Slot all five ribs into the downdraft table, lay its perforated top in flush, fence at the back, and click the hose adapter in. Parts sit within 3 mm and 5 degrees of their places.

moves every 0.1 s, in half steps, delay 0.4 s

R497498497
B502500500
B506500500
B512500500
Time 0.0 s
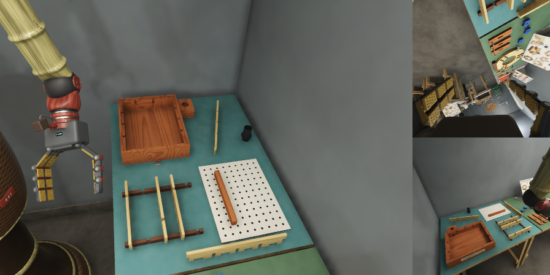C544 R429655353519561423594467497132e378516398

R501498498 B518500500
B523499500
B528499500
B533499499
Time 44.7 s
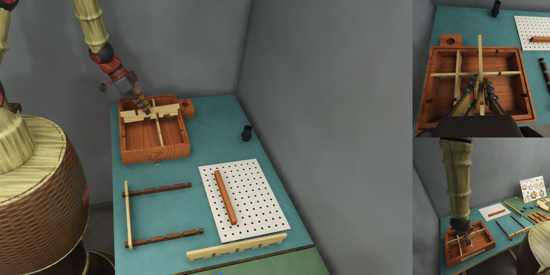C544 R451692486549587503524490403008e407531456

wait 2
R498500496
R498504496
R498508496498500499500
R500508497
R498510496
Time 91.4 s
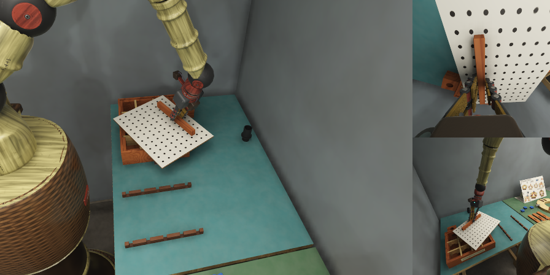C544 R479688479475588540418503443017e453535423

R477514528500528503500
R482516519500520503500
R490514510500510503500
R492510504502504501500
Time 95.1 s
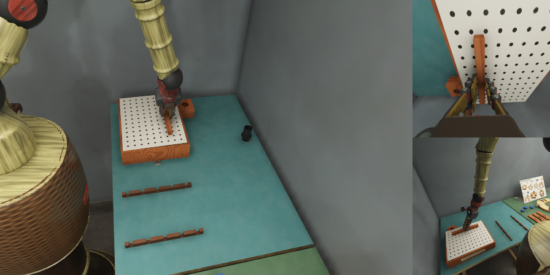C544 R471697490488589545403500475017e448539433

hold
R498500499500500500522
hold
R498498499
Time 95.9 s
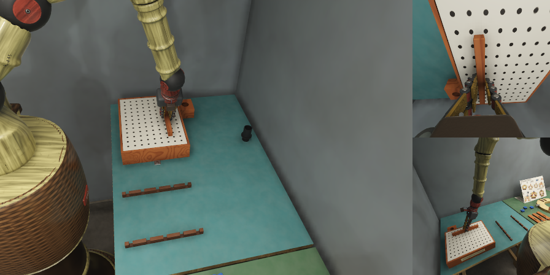C544 R471699490487589543403498475020e449540434

hold
R497474497
R503452497501498498500
R538446494502490491500
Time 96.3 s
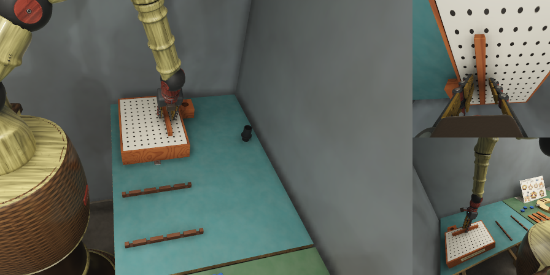C544 R471699490487589543403498475039e449540434

R574460490503480484516
R594478491504470475500
R594490491504462470500
R582494491503458464500
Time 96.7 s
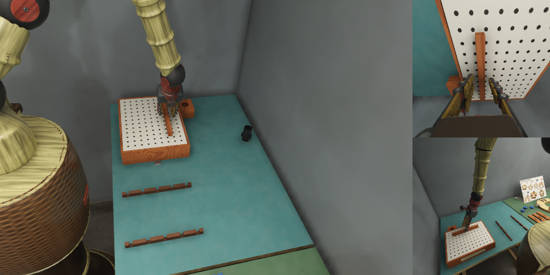C544 R473692490488589544404500472039e447535431

R575492493502458463500
R567494493500458462500
R567494493497460462500
R564496490493460461500
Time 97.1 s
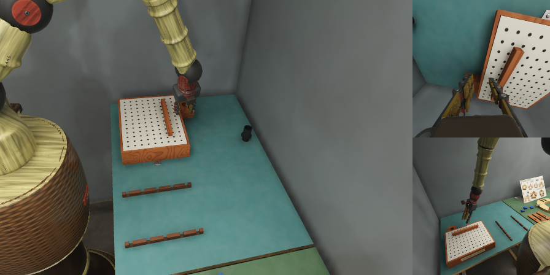C544 R494690489496590544418522447049e452537427

R563496492492460462500
R562496493490460461500
R562496493487460462500
R560496492485460465500
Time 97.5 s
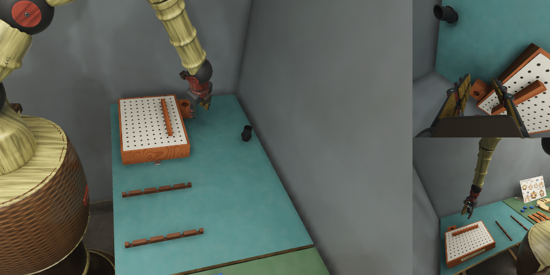C544 R507690488505590543442538428055e454539426

R560494492482462465500
R563496492481462467500
R565494493479460468500
R566498491475460470500
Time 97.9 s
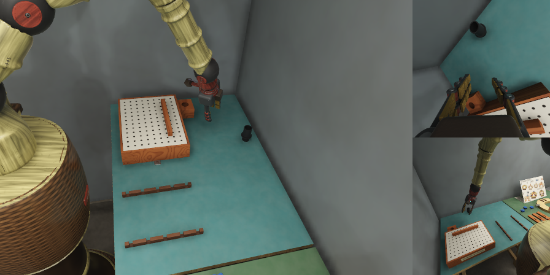C544 R520690488516591539476542412055e456542426

R567498490474460472500
R567500493476462476500
R567502490476464478500
R562506490478468482500
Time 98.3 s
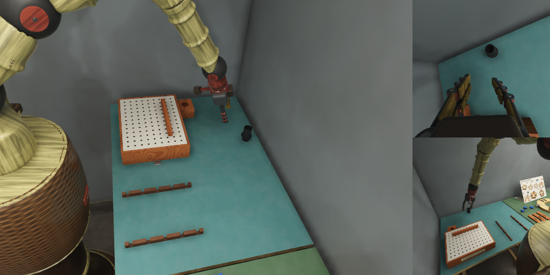C544 R534690487526591532511530405055e459545427

R554510490480472487500
R545512492483478489500
R533518494488482493500
R518516497494490495500
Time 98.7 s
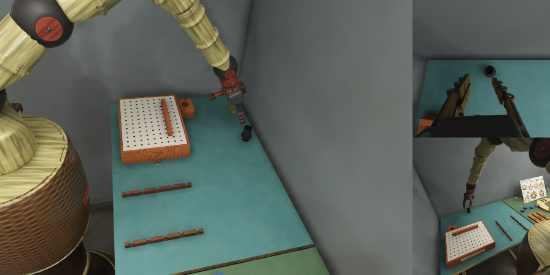C544 R548691486533591525539511409055e463551429

R508510496
R500502497
hold
hold
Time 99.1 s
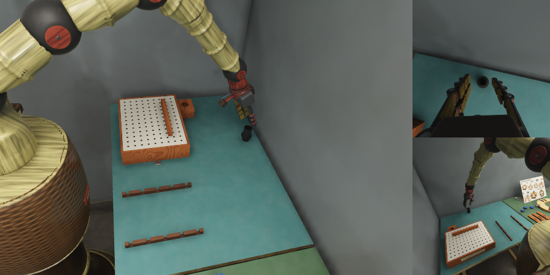C544 R556695485534592521551500414055e467558430

hold
hold
R500496500
hold
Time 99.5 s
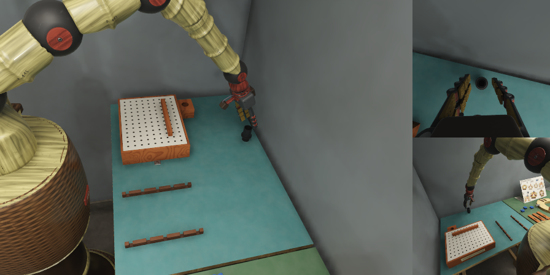C544 R556696485535591521551500414055e467559430

hold
hold
hold
hold
hold
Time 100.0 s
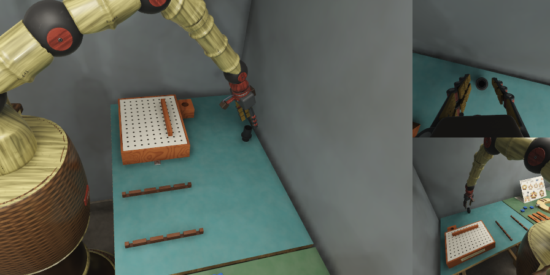C544 R556696485535591521551500414055e467559430

R497522497
R495546496501498498500
R493558497
R498544499501500498486
R497530497
R495520496
hold
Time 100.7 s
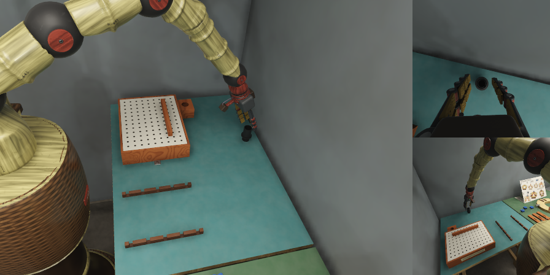C544 R556704485535591521552500414055e469565431

R497500497
hold
R498496499500500500460
hold
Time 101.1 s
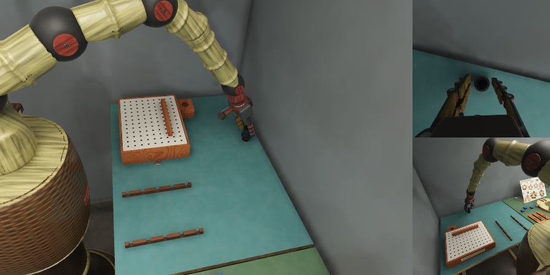C544 R556709485535591521551500414046e470569432

hold
hold
R498496496
hold
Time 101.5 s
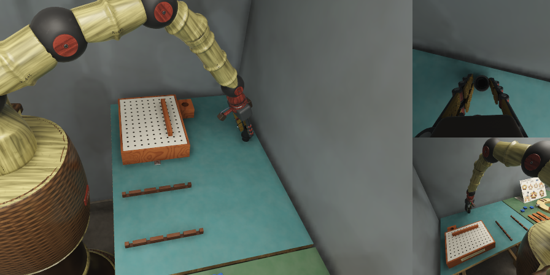C544 R556709485535591521551500414035e470569432

hold
hold
R498482499
R498464499
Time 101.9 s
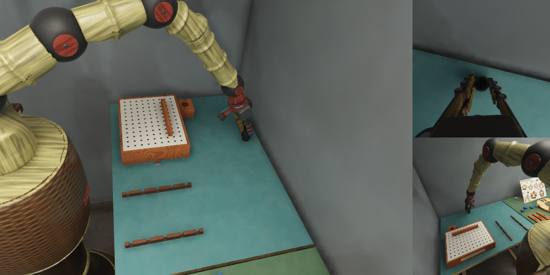C544 R556709485535591521551500414033e470569432

R498440499
R494424498
R486408504
R470404515
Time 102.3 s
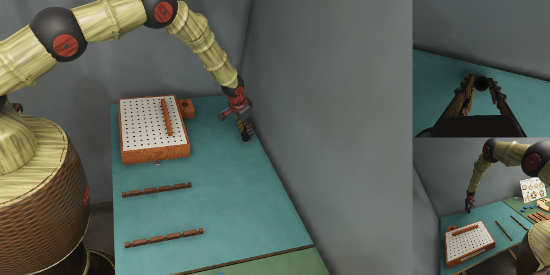C544 R556708485535591521551500414033e469567432

R444420532500502500500
R420446546501504498500
R405472554500504497500
R401482556500504497500
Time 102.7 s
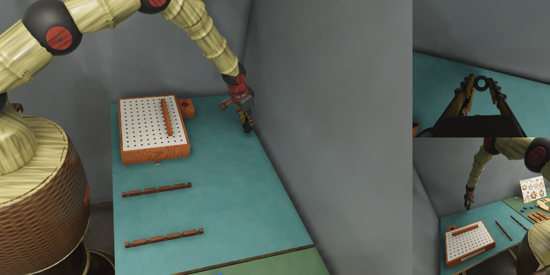C544 R553690486536591522551500414033e464554430

R401490556503504497500
R399494555504506498500
R398496554503506497500
R396496555503506497500
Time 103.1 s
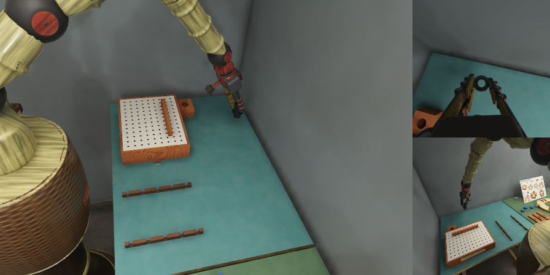C544 R538683495538590521549499413033e452544436

R396498555503506497500
R398502554501506498500
R406508550501504498500
R414516546501504498500
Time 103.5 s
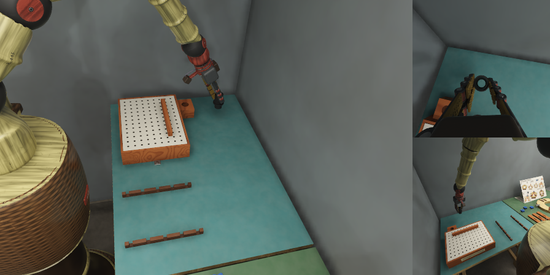C544 R516682508542589521545499411033e440541442

R429526538
R443534529501502498500
R461536517
R475534508
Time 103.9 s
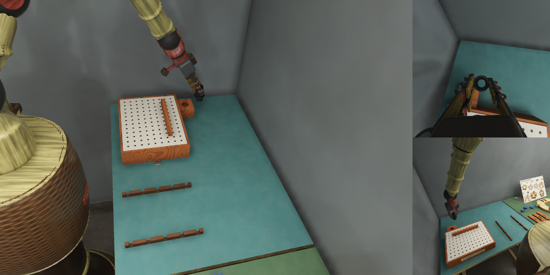C544 R498684518544588520543499409033e428543448

R489524501
R494516498
Re520496536
R497498497501500498500
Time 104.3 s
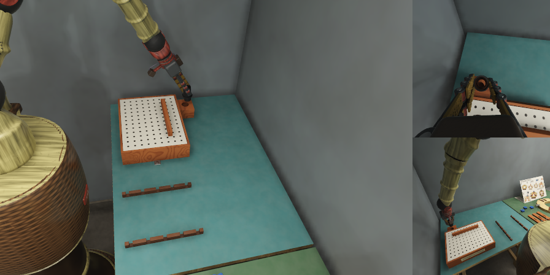C544 R488692524545587519541499409033e423550452

hold
hold
hold
R498498496
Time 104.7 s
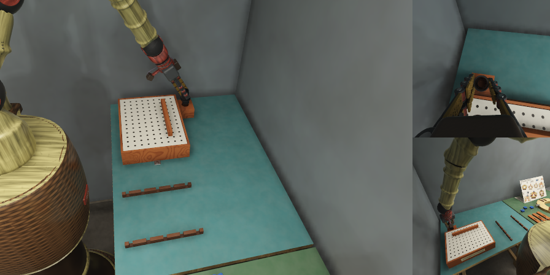C544 R488695524545587519541499409033e423552453

hold
hold
hold
hold
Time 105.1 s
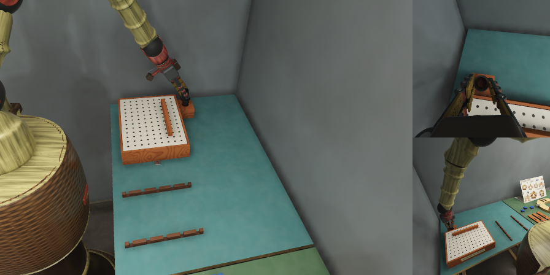C544 R488695524545587520541499409033e423552453

hold
hold
R497496495
hold
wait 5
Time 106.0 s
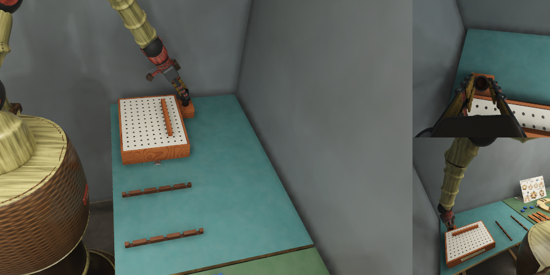C544 R487695523545587520541499409033e423552452

R497500497
R498504496
R498508496
R498508496503502500500
R495506496
R494500495
R494498495499500502500
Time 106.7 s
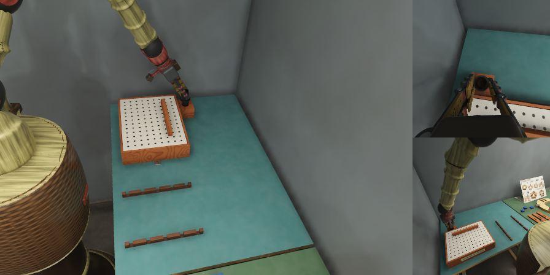C544 R488696523545587520541499409033e423553453

R498500496497500507500
R503504500495500509500
R504508501497500510500
R503508500497500507500
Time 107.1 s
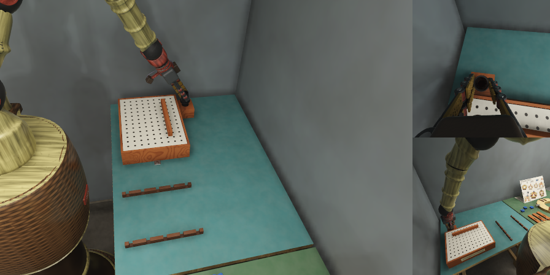C544 R487697523546587520540500408033e423554453

R501504498
R500506497
R498508496
R498508496
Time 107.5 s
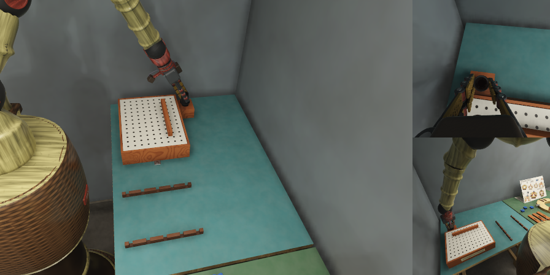C544 R488699524540590517540500408033e427553456

R498508499
R498508499
R498510496
R498516496
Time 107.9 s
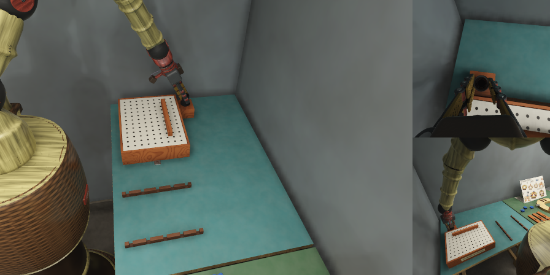C544 R488701523539591517540500408033e428555457

R498520496
R498526496
R498530496
R498532496
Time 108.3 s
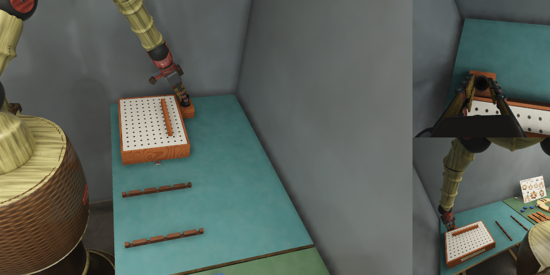C544 R488702524539591517540500408033e428556457

R498534496
R500498500500500500500
R498498499
hold
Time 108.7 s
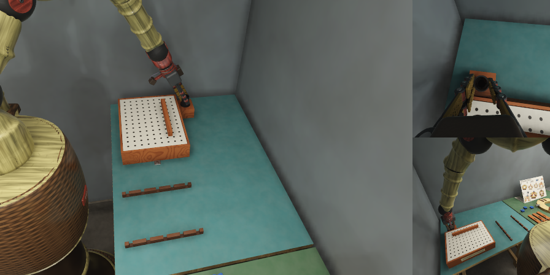C544 R488702524540590517540500408033e428557457

R498498499500498500500
hold
hold
R497494497
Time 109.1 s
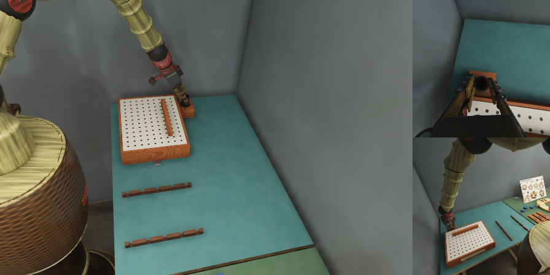C544 R488702524539590517540500408033e428556457

R497488497
R497488497499498502500
hold
hold
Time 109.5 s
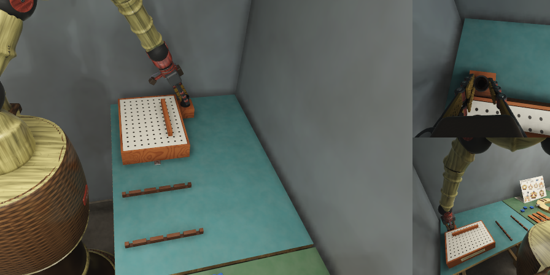C544 R488702524539590517540500408033e428556457

R497488497501498498500
hold
hold
R497492497501498498510
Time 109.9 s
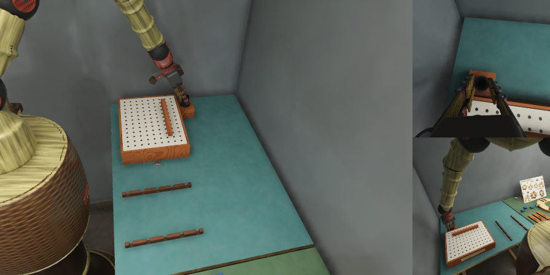C544 R488702524538591516540499408033e428555457

R497496497501498498515
R497498497
hold
hold
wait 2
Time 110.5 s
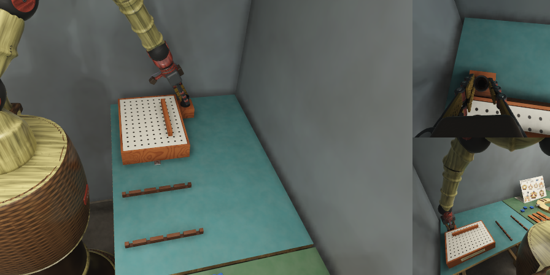C544 R488702524538591516540500408033e428556457

R498494496500500500507
R498476496
R498454496
R497424497503500503500
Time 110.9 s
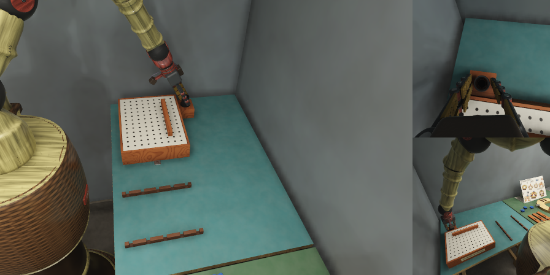C544 R488702524539591517541500409048e428556457

R495402493506498505500
R492392488510498510500
R483398479513498513500
R480414474512498514500
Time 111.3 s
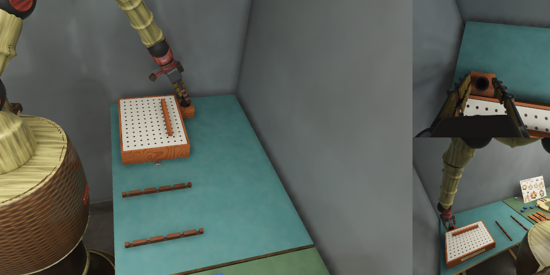C544 R488695524538591517541500409055e427549454

R477434471510496513500
R479452475506498512500
R481464479505498509500
R486474486502500507500
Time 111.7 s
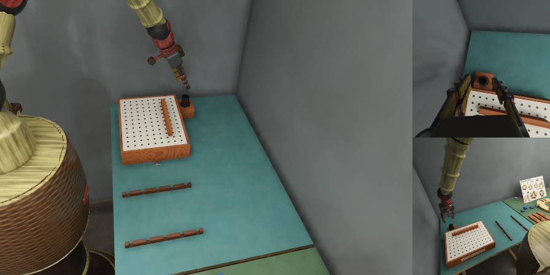C544 R485675521531592526542511410055e425532445

R490484487
hold
R497494495
hold
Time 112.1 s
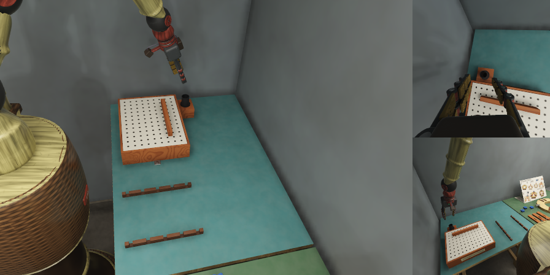C544 R482667517524592529542517411055e424525439

hold
hold
hold
R498496496
hold
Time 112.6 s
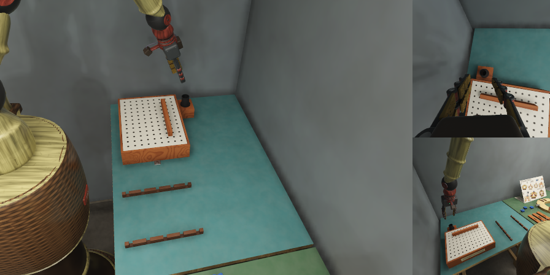C544 R481666516524593529542517411055e424524438

R500496497
hold
hold
hold
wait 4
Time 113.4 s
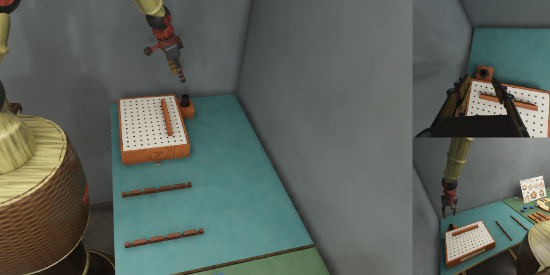C544 R482666516524593529542517411055e424524438

hold
hold
hold
hold
